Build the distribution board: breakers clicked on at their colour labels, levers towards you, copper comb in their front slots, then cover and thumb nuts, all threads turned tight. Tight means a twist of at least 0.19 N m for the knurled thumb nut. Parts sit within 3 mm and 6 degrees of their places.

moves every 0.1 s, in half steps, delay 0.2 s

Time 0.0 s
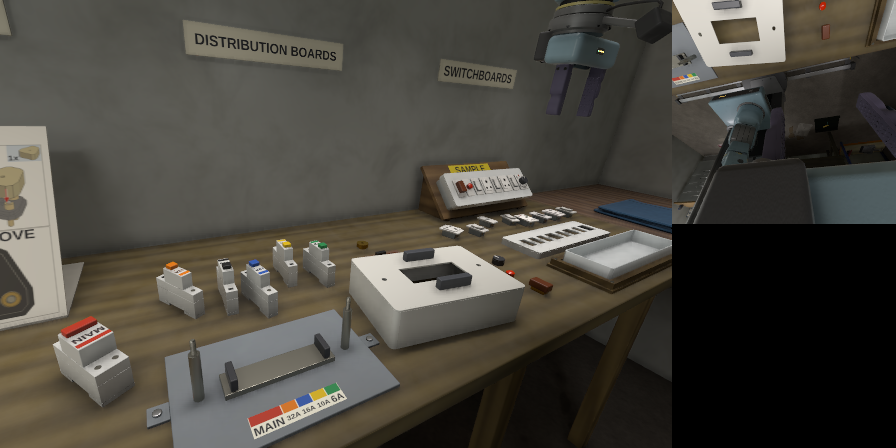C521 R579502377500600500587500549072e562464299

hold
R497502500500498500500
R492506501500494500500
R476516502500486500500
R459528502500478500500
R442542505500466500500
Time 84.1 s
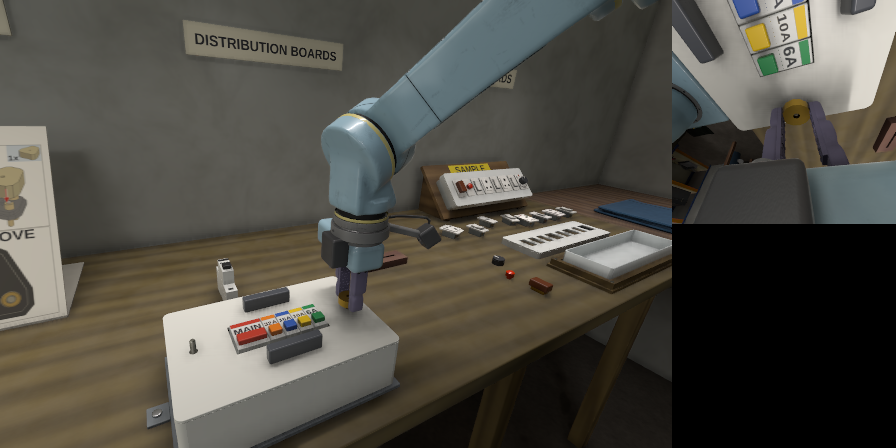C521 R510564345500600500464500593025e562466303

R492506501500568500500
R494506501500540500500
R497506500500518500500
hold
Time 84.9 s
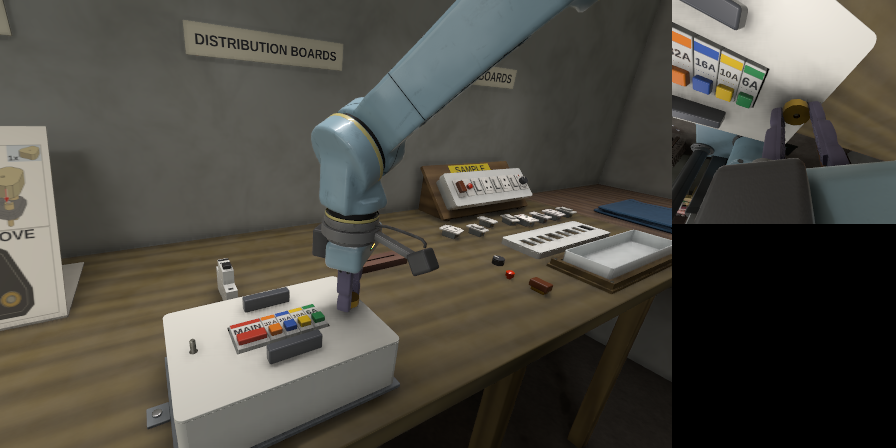C521 R508564345501600501537499593025e557465301

hold
R499498502
R495496504
R490494507
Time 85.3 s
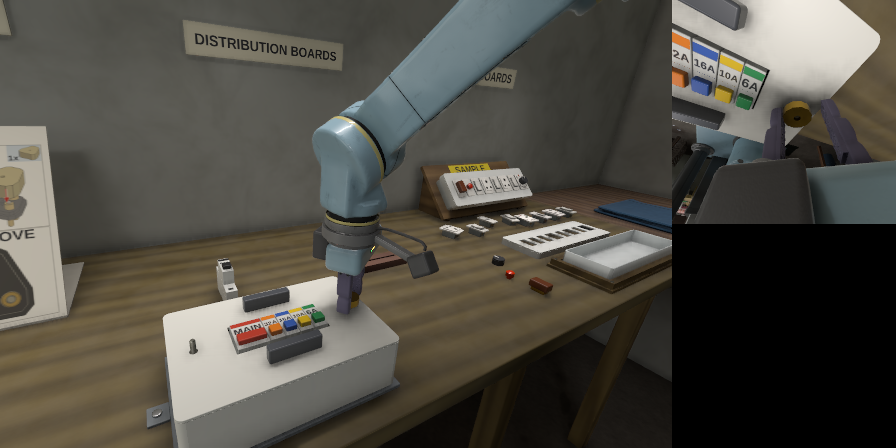C521 R508565345500600500537500593037e557465302

R483494513
R482496522501498498500
R491498530
R503500534
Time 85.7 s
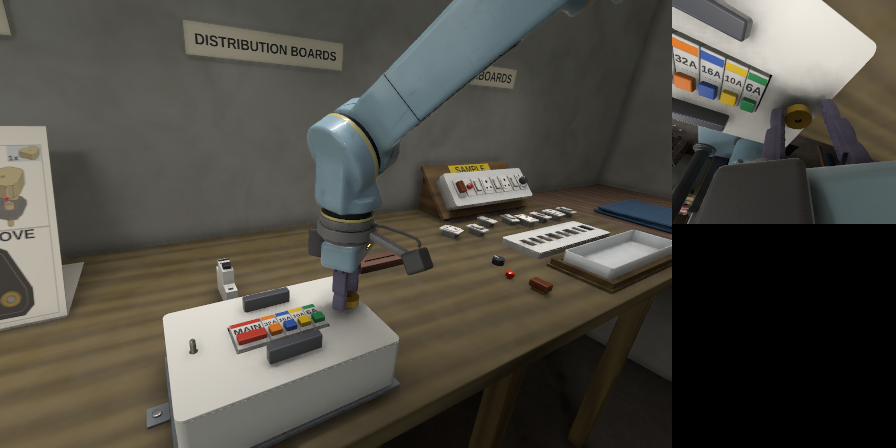C521 R506564345500600500537500593037e557466303

R515500530
R521500525
R527500514
R531500505
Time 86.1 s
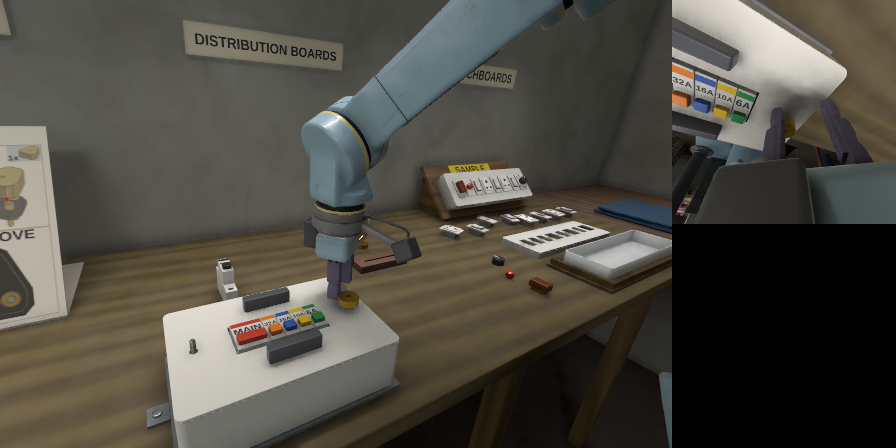C521 R505564351500600500536499593037e557467308

R532500493
R529500487
R526500481
R520500475
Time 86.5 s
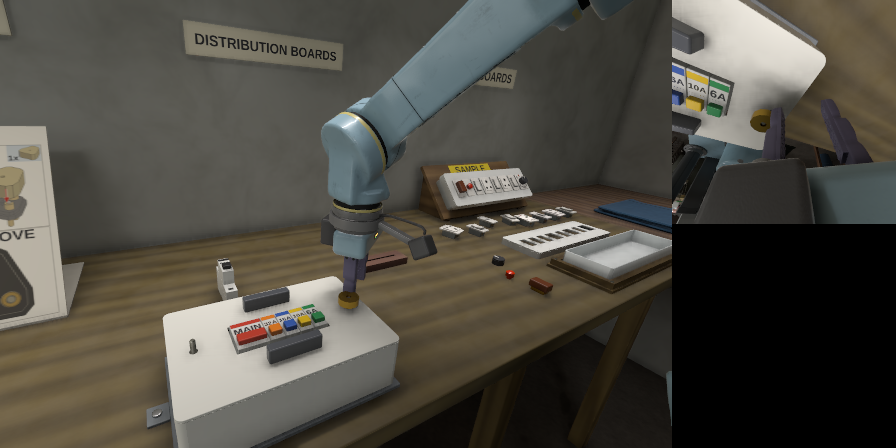C521 R511564354500600501536499593037e559467307

R508500471
R498500469
R488500472
R483500476
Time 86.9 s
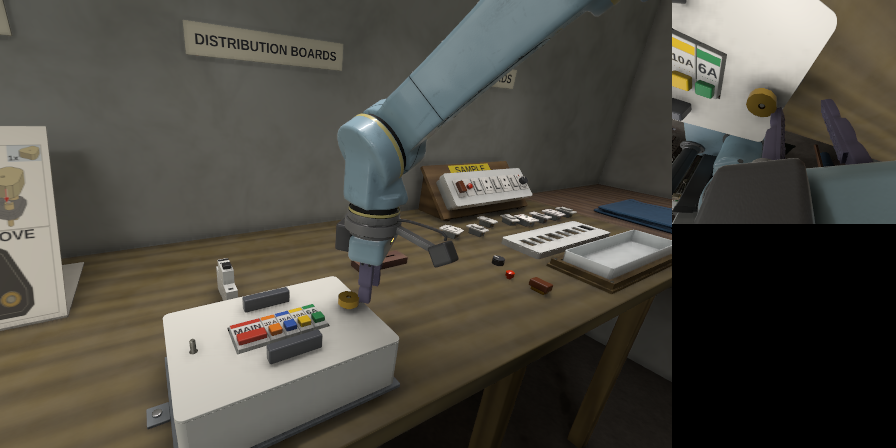C521 R515564349501600501536499593037e559465301

R474500484
R469500495
R467500505
R471500513
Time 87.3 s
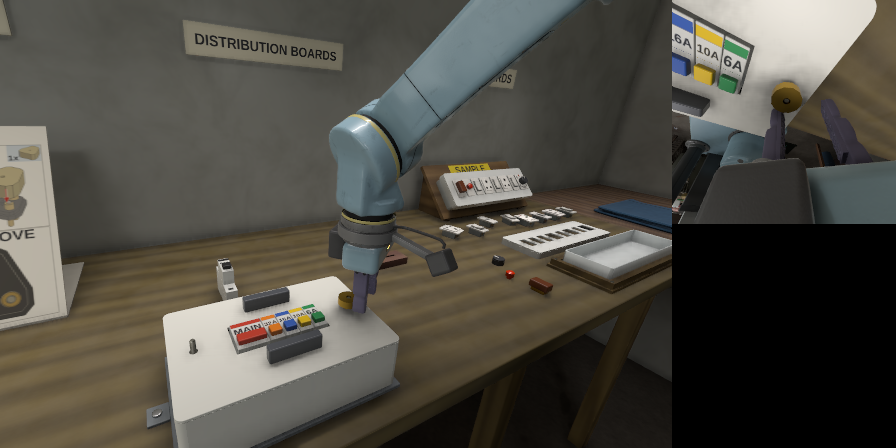C521 R512564344501600500536499593037e558464298

R476500517
R481500523
R492500529
R504500532
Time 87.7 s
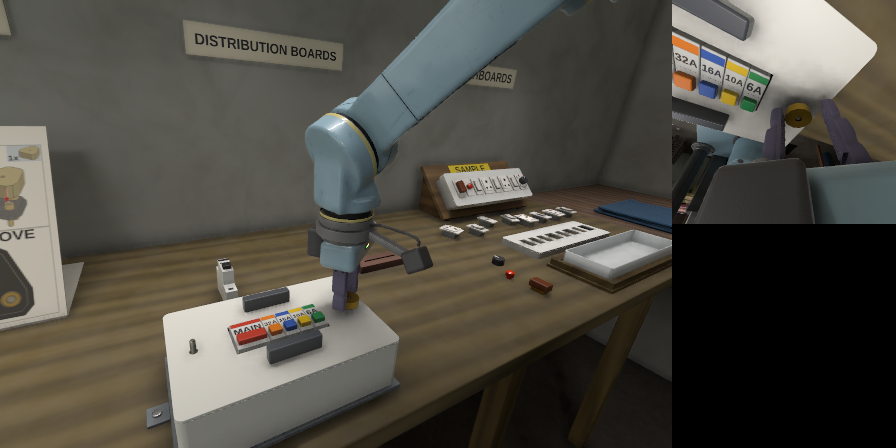C521 R506564345501600500536500593037e556466303

R514500532
R520500527
R527500517
R532500503
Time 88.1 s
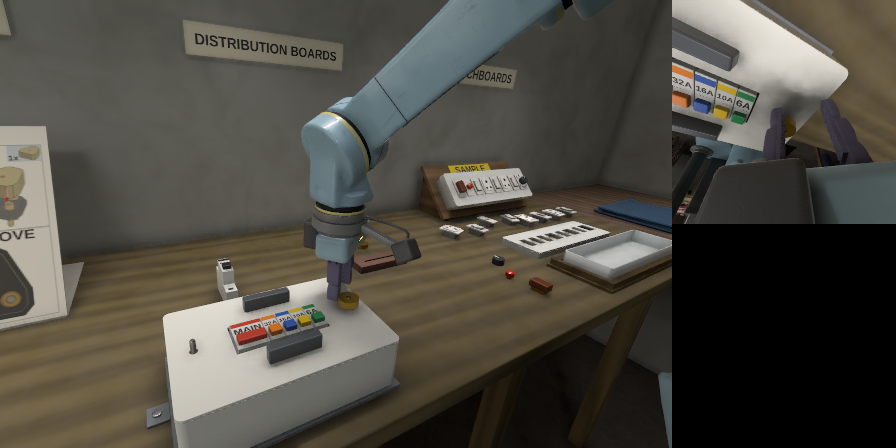C521 R505564351500600500536500593037e557467308

R533500492
R529500487
R524500483
R519500477
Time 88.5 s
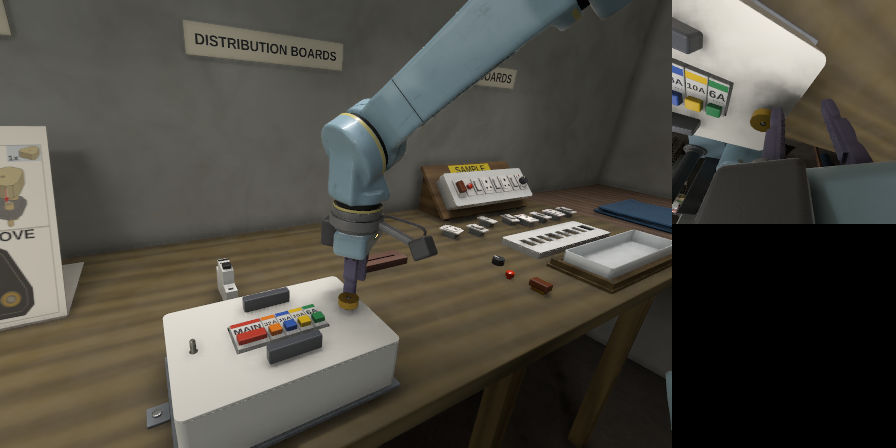C521 R511564353500600501536499593037e559467306

R508500471
R498500469
R489500470
R484500474
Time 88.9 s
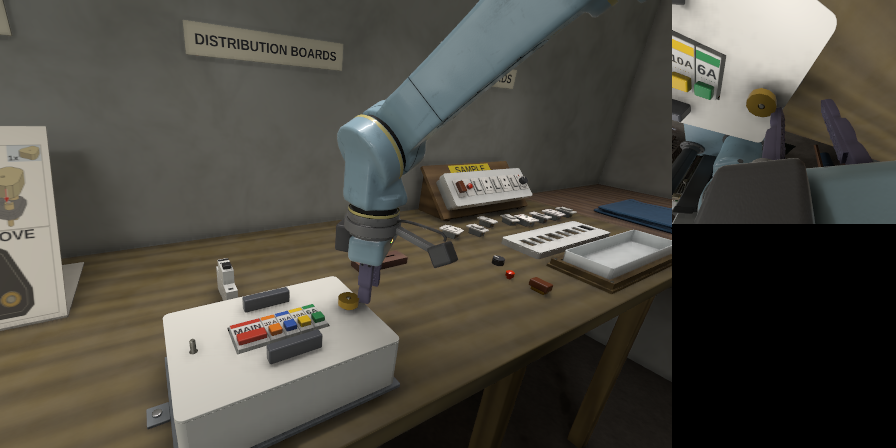C521 R515565349501600501536499593037e559465301

R474500484
R470500493
R474500501
R482502504
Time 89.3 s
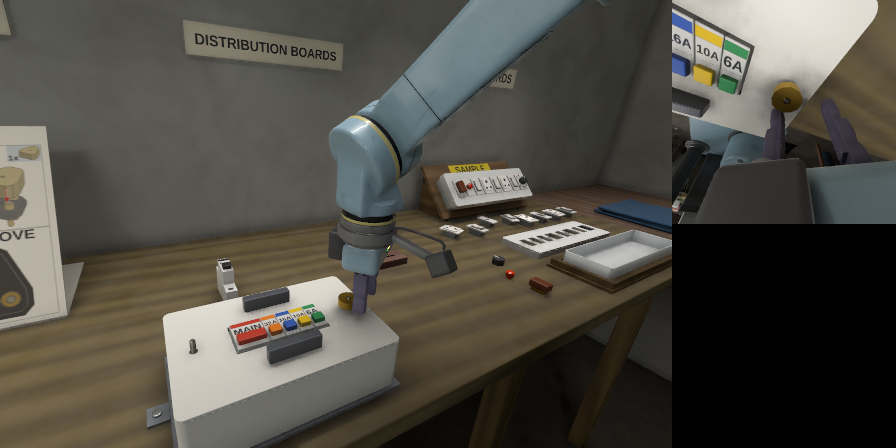C521 R512565344501600500536499593037e557464298

R492502501
R496500499
hold
hold
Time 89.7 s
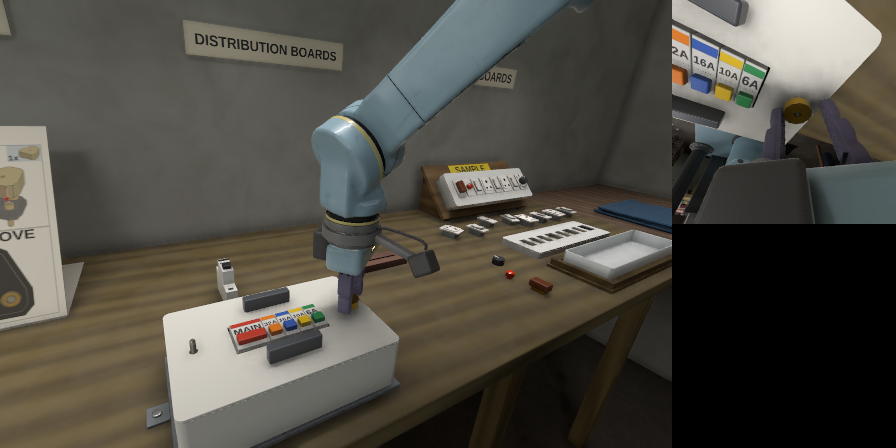C521 R508565344501600500536499593037e557465301

hold
R495500504
R489498509
R485500514
R483500520
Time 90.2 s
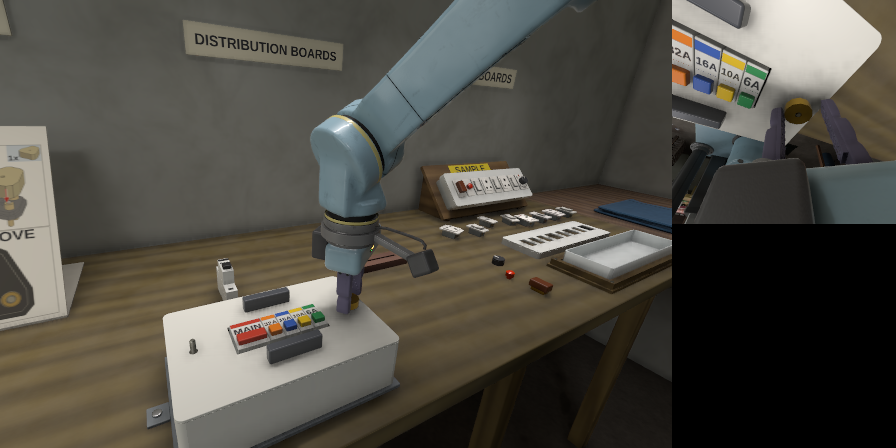C521 R508565344501600500536499593037e556465301

R490500527
R502500531
R513500529
R520500527
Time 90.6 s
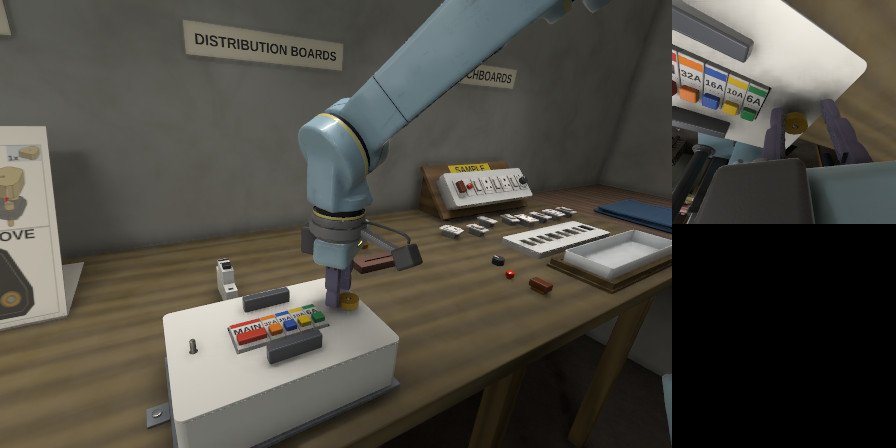C521 R504565348501600500536500593037e556466306

R527500517500500500500e516502504
R533500506
R533500495
R529500487
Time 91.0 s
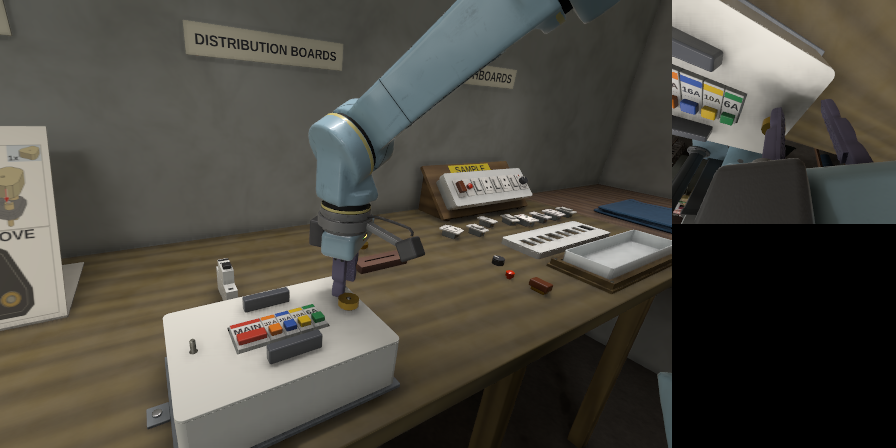C521 R507565354500600501536499593037e558467309

R526500481
R522500476
R514500471
R506500465
